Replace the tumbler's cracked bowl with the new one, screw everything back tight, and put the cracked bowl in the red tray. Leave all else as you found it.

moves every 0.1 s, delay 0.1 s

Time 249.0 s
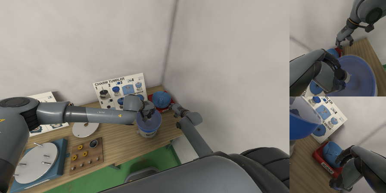C549 R553666355500595532461471587046t517515623i526578624m506578624r487540567e580620232 L504640334499600499433499425038t517480623i526426625m506426625r487460567e404566290 E486549

L501500500501443500500
L501500501501443501500e541531505
L502500500501448502500t500497500i500505500m500504500
L502500500500462502500t500491500i499510500m500510500
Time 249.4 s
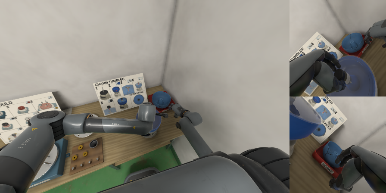C549 R553667355500595532461471587046t517515623i526578624m506578624r487540567e579620232 L505640335501600500510500401038t517480623i526426625m506426625r487460567e415584289 E486549

L501501499500477501500t500499500i500501500m500501500
L500501499500492501500t500495499i500501499m500501499r500500499
L499500499500508501500t501491498i500502499m500503498r500500497e494493503
L498500500500530500500t501489498i500506499m500506498
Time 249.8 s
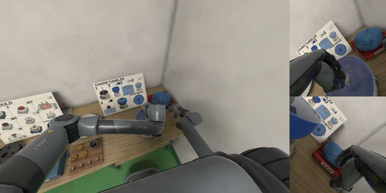C549 R553667355500595532461471587046t517515623i526578624m506578624r487540567e579620232 L505641335500600500536500407029t517476623i526431624m506430625r487460566e425590290 E486549

L498500500500548500500t500490498r500500497e458474498
L498500500500556500500t500488498i500505499m500505499r500500497
L497500501499557499500r500500497e462466495
L497500501499557499500r500500497
